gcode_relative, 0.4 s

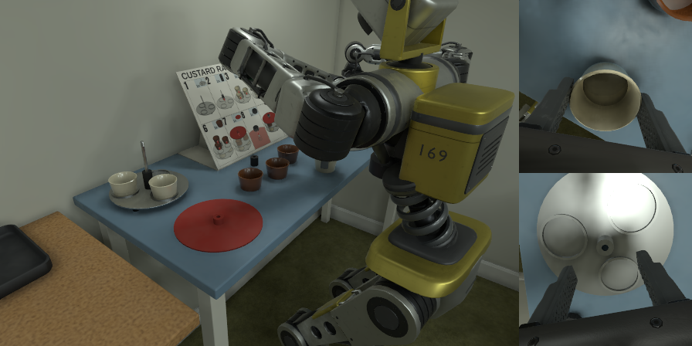R 377 -353 87, 0 0 -100, 87 49 0, 65. L 283 -113 35, 0 0 -100, 56 -83 0, 67. Base. Camera -249 646 463, 65 -60 -46, -68 -73 0

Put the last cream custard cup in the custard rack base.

T2 G91 G1 X2.0 Y4.9 Z57.1 A0.0 B0.0 C0.8 S63.3
